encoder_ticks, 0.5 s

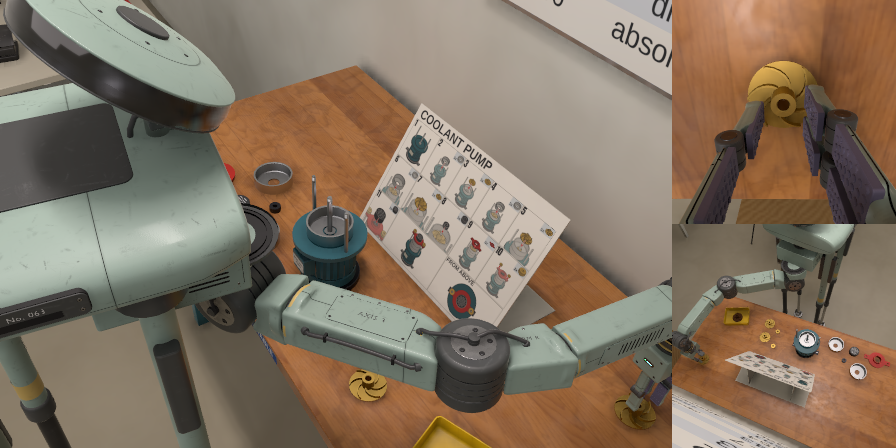R joints 54 94 -93 57 -85 90 -95, 825 -292 806, 0 0 -100, 99 13 0, 31. Torso joints 614. Base. Camera 96 -707 1809, 28 68 -68, 93 -38 0
2665,3113,988,2691,1080,3067,962,31,614,0,0,2048

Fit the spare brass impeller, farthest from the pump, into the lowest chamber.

2667,3092,976,2695,1068,3045,963,31,614,0,0,2048
